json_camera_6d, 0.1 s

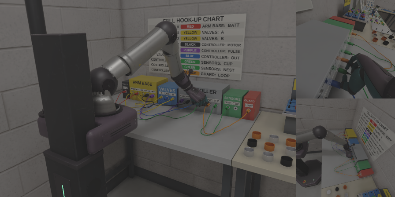R 300 39 1392, 19 74 65, 81 26 -53, 9, tips 17 29 106, 18 62 108, 7 45 63, -10 43 56, -22 42 51. Base. Camera 509, -4 -96 -29
{"arm": {"position": [0.300, 0.039, 1.392], "rotation": [0.556, -0.625, 0.547, 0.809, 0.259, -0.527], "gripper": 0.009, "thumb": [0.017, 0.029, 0.106], "index": [0.018, 0.062, 0.108], "middle": [0.007, 0.045, 0.063], "ring": [-0.010, 0.043, 0.056], "little": [-0.022, 0.042, 0.051]}, "base": [0.000, 0.000, 0.000]}

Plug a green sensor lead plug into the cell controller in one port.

{"arm": {"position": [0.295, 0.047, 1.385], "rotation": [0.521, -0.680, 0.515, 0.827, 0.253, -0.502], "gripper": 0.001, "thumb": [0.018, 0.035, 0.106], "index": [0.018, 0.057, 0.108], "middle": [0.007, 0.043, 0.075], "ring": [-0.010, 0.040, 0.067], "little": [-0.021, 0.039, 0.060]}, "base": [0.000, 0.000, -0.001]}
